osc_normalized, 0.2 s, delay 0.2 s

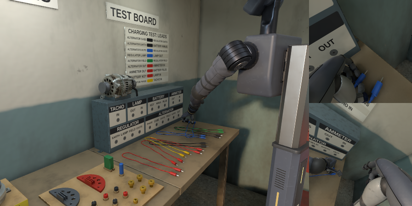R 474 -182 355, 0 0 -100, 100 0 0, 72, tips 15 -12 123, 15 106 124, 6 44 75, -10 40 66, -21 39 60. L 636 -106 -4, 2 -27 -96, -100 -7 0, 7, tips 17 -31 106, 18 -63 108, 6 -43 75, -10 -40 67, -21 -39 60. Base. Camera -446 1030 496, 79 -58 -21, -59 -81 0

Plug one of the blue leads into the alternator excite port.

[0.000, 0.000, 0.000, 0.000, 0.000, 0.000, -0.50, 0.000, 0.000, 0.000, 0.000, 0.000, 0.000, 0.000, 0.000, 0.000, 0.000, 0.000, 0.000, 0.000, 0.000, 0.000, 0.000, 0.000, 0.000, 0.000, 0.000, 0.000, 1.00, 0.006, -0.044, -0.032, 0.004, 0.038, -0.030, 0.000, 0.003, -0.011, 0.002, 0.004, -0.009, -0.001, 0.000, -0.006, 0.000, 0.000, 0.000]
